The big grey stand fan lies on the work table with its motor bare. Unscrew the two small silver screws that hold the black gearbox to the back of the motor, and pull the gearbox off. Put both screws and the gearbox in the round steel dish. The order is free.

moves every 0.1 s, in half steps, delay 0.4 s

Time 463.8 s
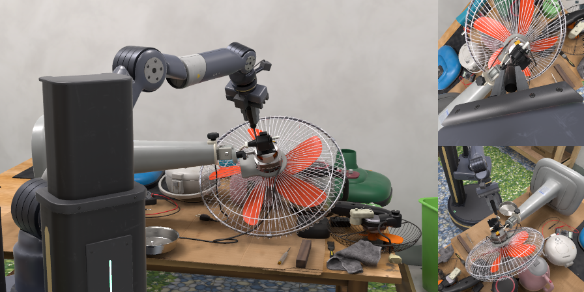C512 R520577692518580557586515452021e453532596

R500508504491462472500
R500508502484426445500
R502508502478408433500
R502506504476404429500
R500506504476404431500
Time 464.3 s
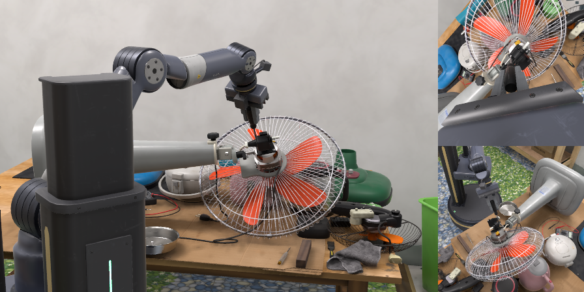C512 R520577692518580557589511456021e453532596

R500506504478404429500
R500506504476402429500
R500506504476404431500
R500506504476402429500
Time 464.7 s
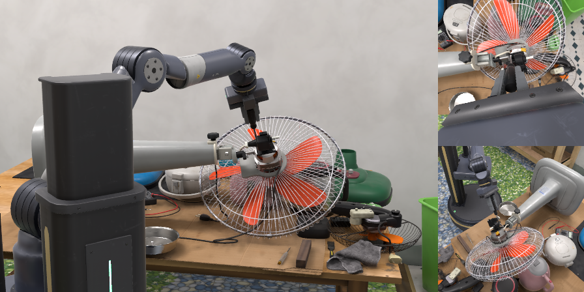C512 R520577692519580557590463522021e453532596

R500506504478404431500
R500506504476404431500
R498506504476406431500
R498508504476406431500
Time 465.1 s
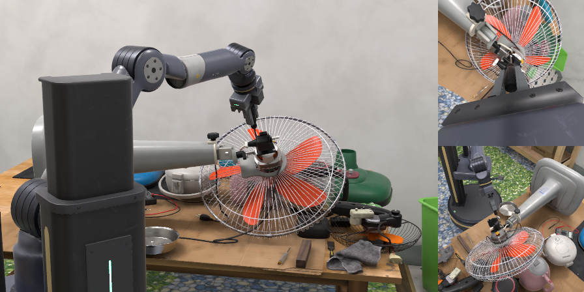C512 R520577692520579558525439575021e452532595

R498508504476402429500
R498508504476404431500
R498508504476404429500
R498508504474404429500
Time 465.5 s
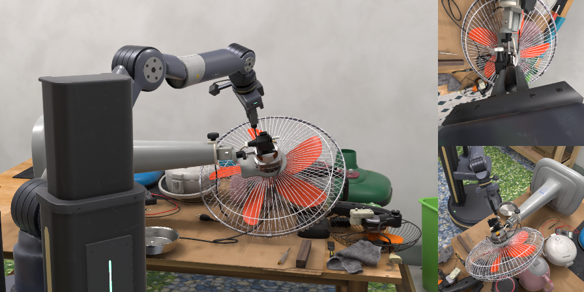C512 R520577692520578559442462571021e452532595

R498508504474404429500
R500508502476404431500
R500508502476402429500
R500508502476404429500
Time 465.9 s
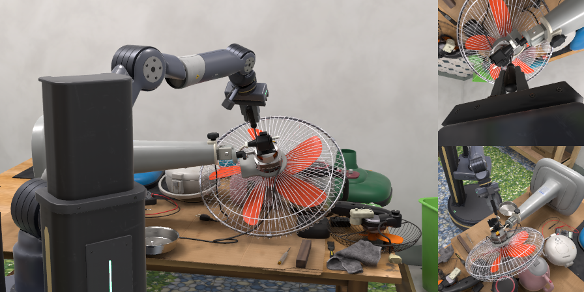C512 R520577692519578559402513514021e452532595

R498508502476406429500
R500508502476406429500
R500508502476406429500
R500508502476406429500
